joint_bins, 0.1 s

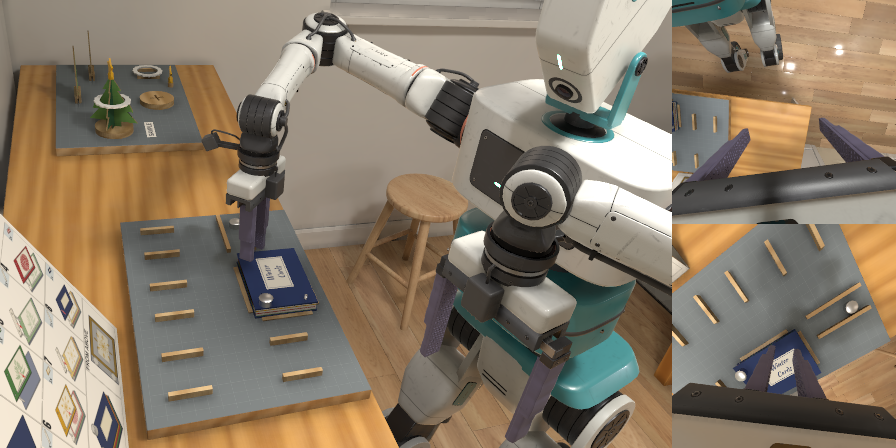R joints 118 75 -123 118 -86 81 98, 378 -352 84, 0 1 -100, -83 -55 -1, 33. L joints 121 44 -97 108 -64 97 -116, 400 183 259, 0 0 -100, 0 100 0, 128. Torso joints 328. Base. Camera 872 478 792, -53 -65 -55, -82 56 12

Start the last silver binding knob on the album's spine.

129 142 130 124 124 134 84 63 128 128 128 128 128 128 128 255 128 128 128 128
